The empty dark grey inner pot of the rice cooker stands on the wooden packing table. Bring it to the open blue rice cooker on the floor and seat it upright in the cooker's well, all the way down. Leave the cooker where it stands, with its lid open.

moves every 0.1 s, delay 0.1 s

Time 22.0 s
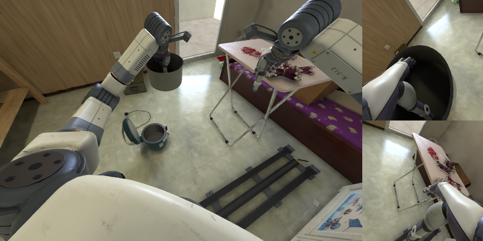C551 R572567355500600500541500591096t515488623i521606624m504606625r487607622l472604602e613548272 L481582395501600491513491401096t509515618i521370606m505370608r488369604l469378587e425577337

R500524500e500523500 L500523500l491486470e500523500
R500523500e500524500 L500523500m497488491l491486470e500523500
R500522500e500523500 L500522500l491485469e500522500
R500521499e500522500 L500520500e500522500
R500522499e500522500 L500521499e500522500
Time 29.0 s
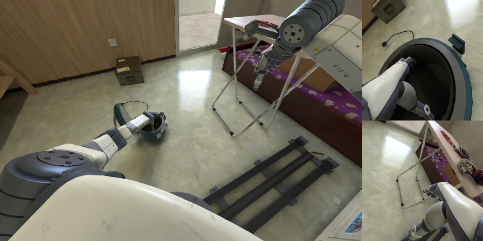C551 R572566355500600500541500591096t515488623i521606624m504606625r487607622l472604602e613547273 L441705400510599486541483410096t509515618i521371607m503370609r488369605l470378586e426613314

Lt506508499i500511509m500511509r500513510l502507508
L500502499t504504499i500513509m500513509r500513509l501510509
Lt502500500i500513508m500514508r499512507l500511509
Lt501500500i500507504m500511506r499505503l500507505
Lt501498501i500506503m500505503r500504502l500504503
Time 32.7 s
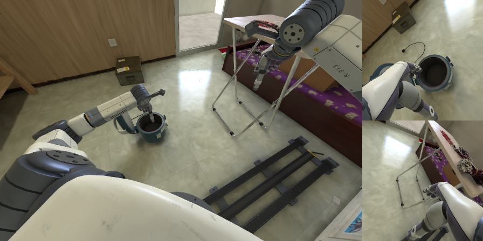C551 R572566355500600500541500591096t515488623i521606624m504606625r487607622l472604602e613547273 L452639375509599486542483411096t515513623i521393623m504392625r488392621l472396602e392593307

done
